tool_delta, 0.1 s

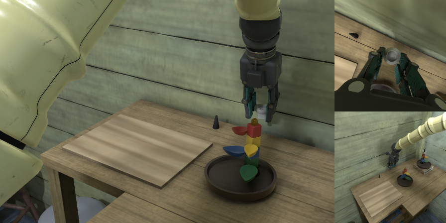R 215 432 915, 12 97 22, 89 -1 -46, 35. Camera 1331, -1 43 90, 100 2 0

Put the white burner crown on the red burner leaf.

R477509451505498481491
